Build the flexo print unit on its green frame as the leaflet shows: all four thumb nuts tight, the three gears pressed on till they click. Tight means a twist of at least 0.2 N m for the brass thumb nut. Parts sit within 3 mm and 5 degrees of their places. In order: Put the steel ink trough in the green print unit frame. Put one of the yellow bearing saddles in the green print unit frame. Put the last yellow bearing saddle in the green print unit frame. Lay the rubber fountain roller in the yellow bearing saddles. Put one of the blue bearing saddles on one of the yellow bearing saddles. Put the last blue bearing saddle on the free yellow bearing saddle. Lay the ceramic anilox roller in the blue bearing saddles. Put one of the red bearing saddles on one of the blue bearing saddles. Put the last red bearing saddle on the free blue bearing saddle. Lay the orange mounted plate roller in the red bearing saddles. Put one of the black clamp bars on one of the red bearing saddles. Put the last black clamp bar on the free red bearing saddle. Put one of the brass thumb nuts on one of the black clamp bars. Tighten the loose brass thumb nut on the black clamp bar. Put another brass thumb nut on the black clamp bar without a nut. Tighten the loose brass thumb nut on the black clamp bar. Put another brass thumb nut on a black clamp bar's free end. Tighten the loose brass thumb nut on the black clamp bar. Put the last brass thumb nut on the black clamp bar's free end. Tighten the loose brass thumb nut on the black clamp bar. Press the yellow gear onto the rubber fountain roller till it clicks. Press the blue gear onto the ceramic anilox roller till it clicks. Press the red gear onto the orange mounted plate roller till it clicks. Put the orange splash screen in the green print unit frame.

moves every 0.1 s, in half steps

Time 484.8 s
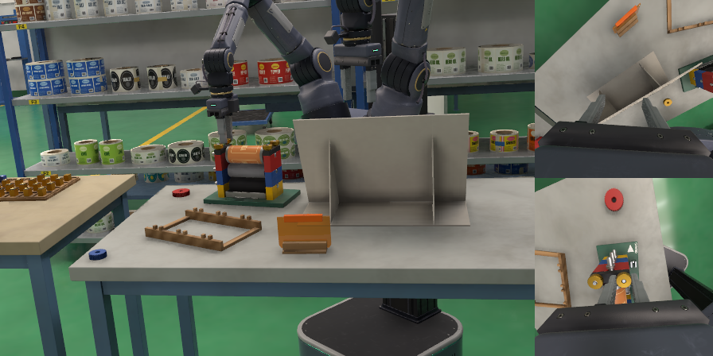C515 R461599735501600500549500587026e481494795 L548563649500600500438500578067e598482705

R500498500498610501500
R500498500500610500500
R500498500500612500500
R500498500500612503500
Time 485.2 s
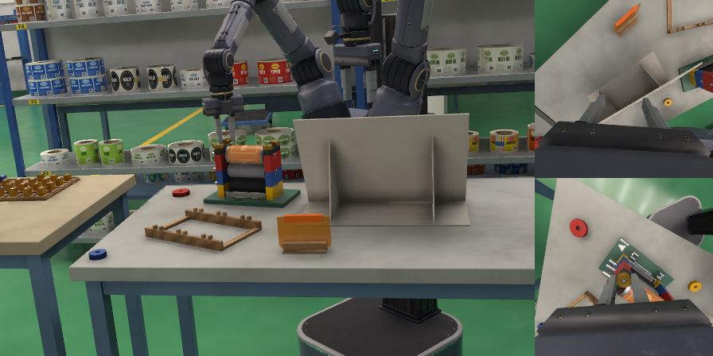C515 R461599735500600500597500523026e488492790 L548563649500600500438500578067e598482705

R500498500500598503500e523496484
R500498500500556500500
R500498500500520500500
hold
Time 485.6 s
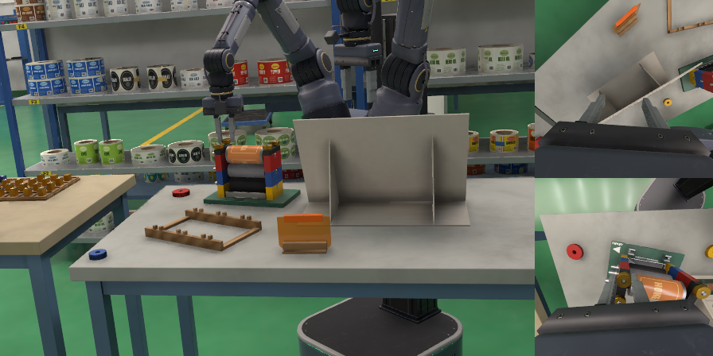C515 R461599735500600500599500487026e491491788 L548563649500600500438500578067e598482705

R500498500498498501500
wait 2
R500498500500498500515
R500498500498498501507
R500498500498498501500
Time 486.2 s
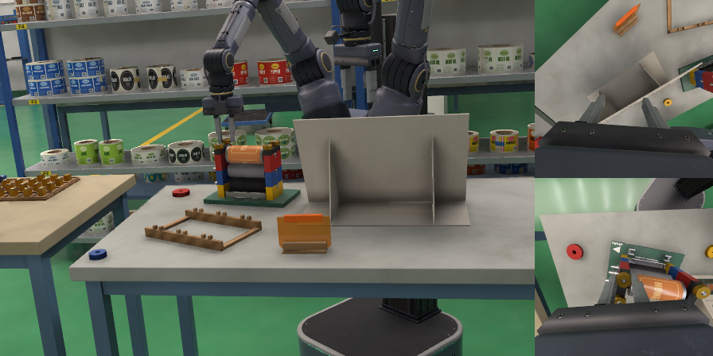C515 R461599735500600500599500487032e491491788 L548563649500600500438500578067e598482705

hold
hold
hold
R501498504500486500500
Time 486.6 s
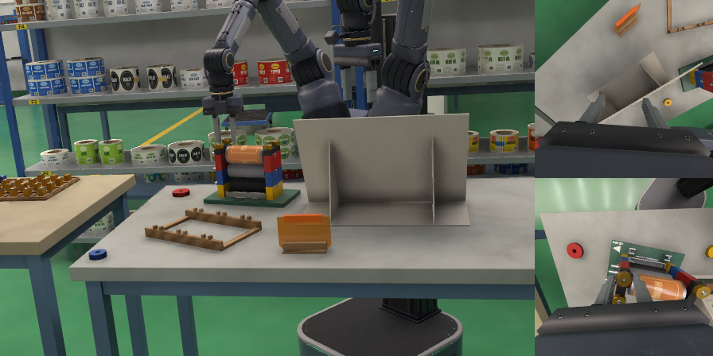C515 R461599734500600500599500487033e491491788 L548563649500600500438500578067e598482705

R500498503500446500500
R501498502500408500500
R501498502500392500500
R502498503500388500500
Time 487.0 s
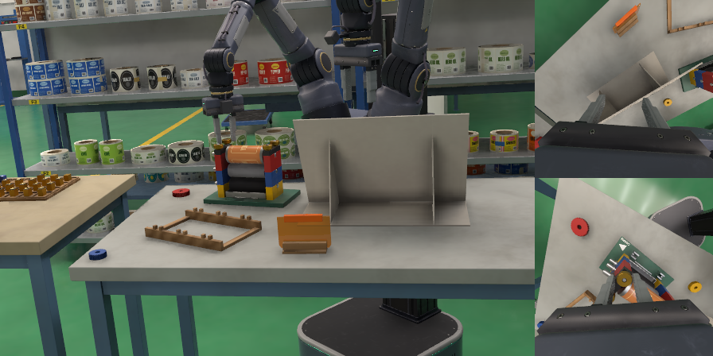C515 R461599734500600500590500544033e487492791 L548563649500600500438500578067e598482705

R501498504500390500500
R500498503500390500500
R501498502500388500500
R501498502500390500500e468516518
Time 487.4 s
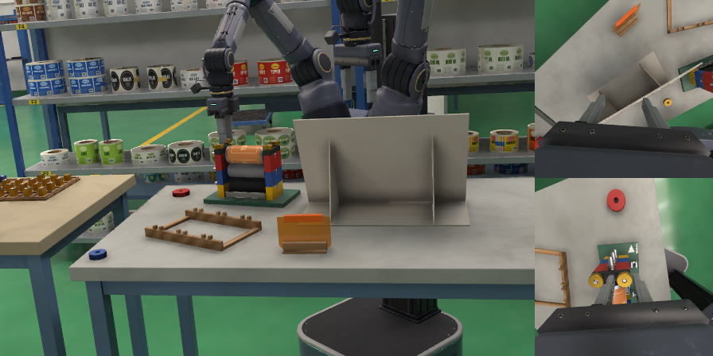C515 R461598735500600500529500596033e482494795 L548563649500600500438500578067e598482705

R501500502500390500500
R500500503500390500500
R501500502500388500500
R501498502500390500500
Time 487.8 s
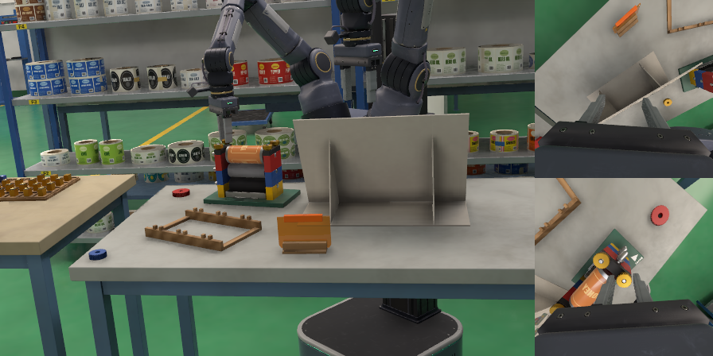C515 R461599735500600500448500585033e476497799 L548563649500600500438500578067e598482705

R501498502500392500500
R502500503502392499500e473522514
R501500502500390500500
R500498503500388500500
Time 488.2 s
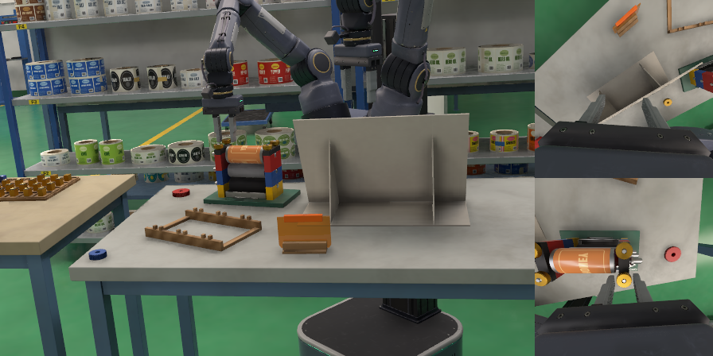C515 R461599735500600500402500521033e471501802 L548563649500600500438500578067e598482705

R501498502500390500500
R501500502500388500500
R501500502500388500500e475526513
R502498503500390500500
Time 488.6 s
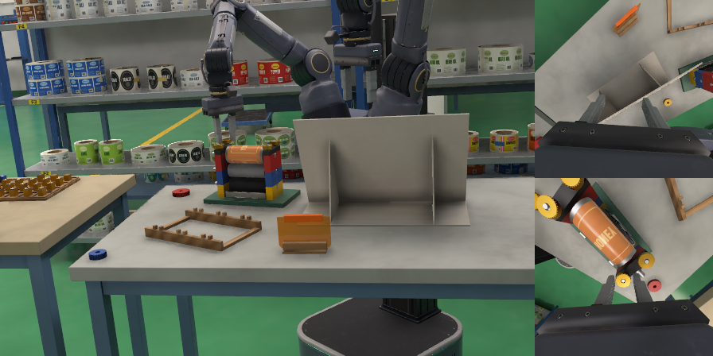C515 R461599735500600500418500443033e466505805 L548563649500600500438500578067e598482705

R501498502500388500500
R501498502500388500500
R501500502500392500500
R501500502500388500500e477528512
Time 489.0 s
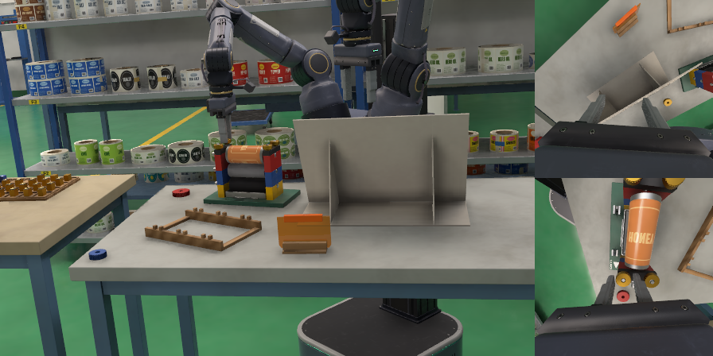C515 R461599735500600501487501401033e462510807 L548563649500600500438500578067e598482705

R501498502500390500500
R500500503500390500500
R501500502500390500500
R503500500499404498500
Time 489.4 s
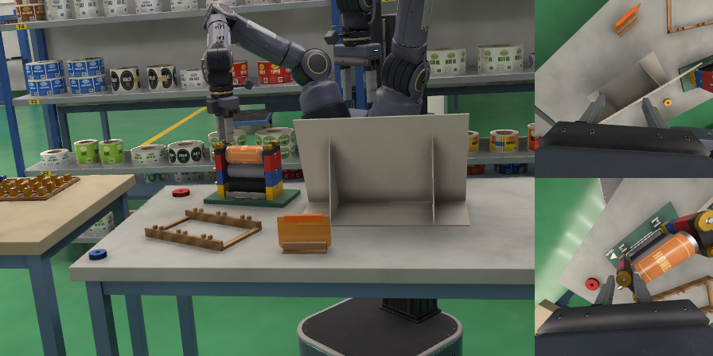C515 R461599735500600501565501424033e458515809 L548563649500600500438500578067e598482705

R501498502500444500500
hold
hold
R501500502497502500468
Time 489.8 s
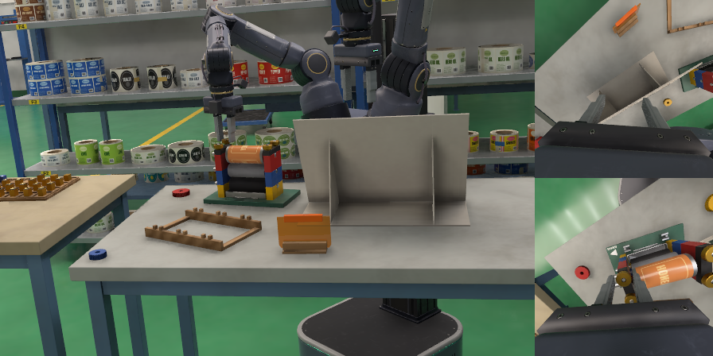C515 R461599735500600501581501442033e458517809 L548563649500600500438500578067e598482705

hold
R500498503500500500500
R501498502
hold
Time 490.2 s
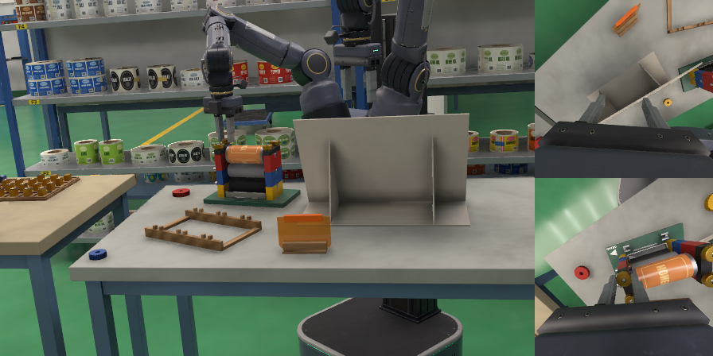C515 R461599735500600500581500442026e457517810 L548563649500600500438500578067e598482705

hold
R501498502500514500500e497504500
R501498502500554500500
R501498502500592500500
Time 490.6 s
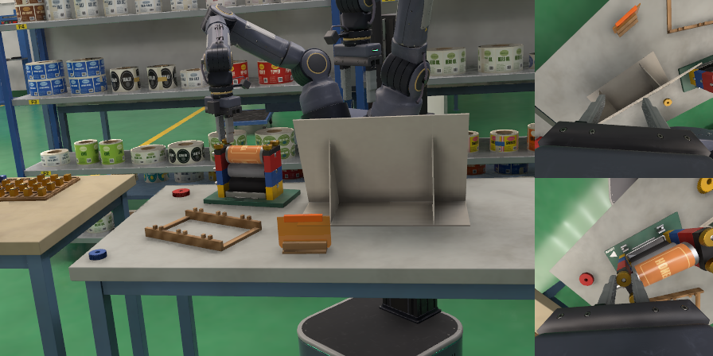C515 R461599735500600500563500422026e458516809 L548563649500600500438500578067e598482705

R501498502500608500500
R501498502500612500500e516478491
R501498502501610502500
R501498502500612500500
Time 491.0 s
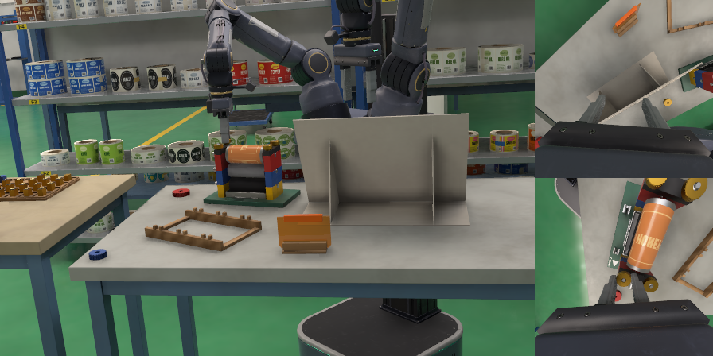C515 R461599735500600500486500401026e461511807 L548563649500600500438500578067e598482705

R503498500500612500500
R503498500500612500500e518482487
R503498500500612500500
R502498499500612500500
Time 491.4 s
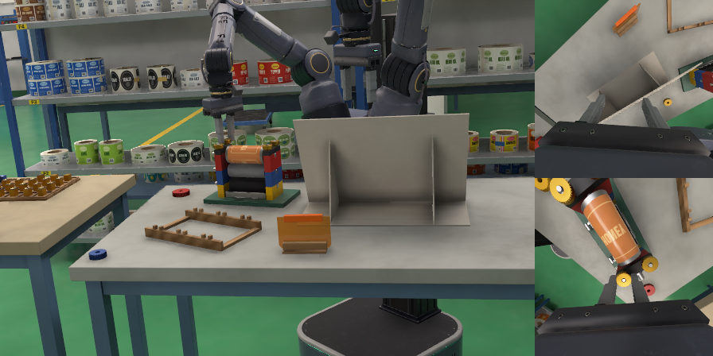C515 R461599735500600500417500444026e466506805 L548563649500600500438500578067e598482705

R502498499500612500500
R502498499500610500500
R502498499500610500500e516484488
R500498500500610500500
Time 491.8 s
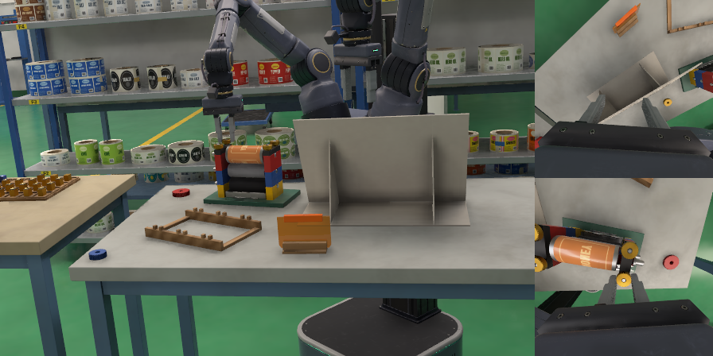C515 R461599735501600501403501523026e470502802 L548563649500600500438500578067e598482705

R500498500498612501500
R499498498498612501500
R499498498500610500500
R499498498500612500500
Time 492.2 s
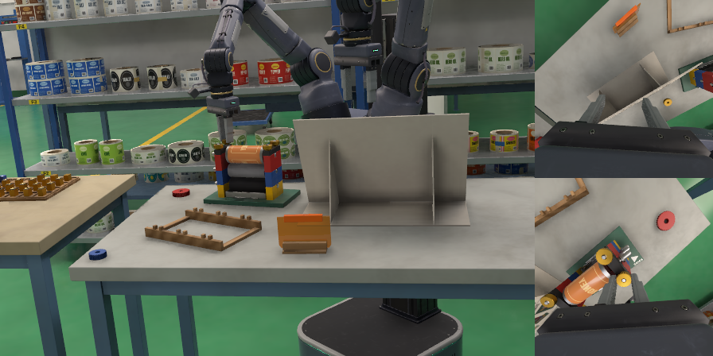C515 R461599735501600500452500588026e475498799 L548563649500600500438500578067e598482705

R499498498500610503500e519488486
R498498501500610503500
R498498501498610501500
R498498501498610501500
